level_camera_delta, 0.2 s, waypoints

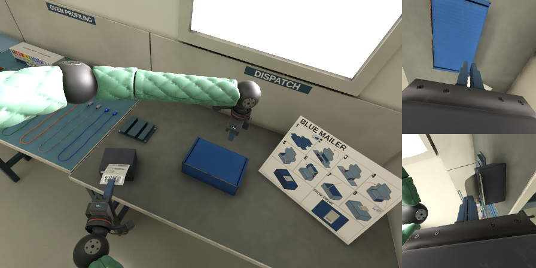R -213 691 357, -3 5 100, 0 100 -5, 0. L 201 616 550, 1 100 2, 40 -2 92, 7. Base. Camera 808, 10 74 66, 99 -13 0

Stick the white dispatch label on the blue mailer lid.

R541484502500506500500 L500500500500500500501
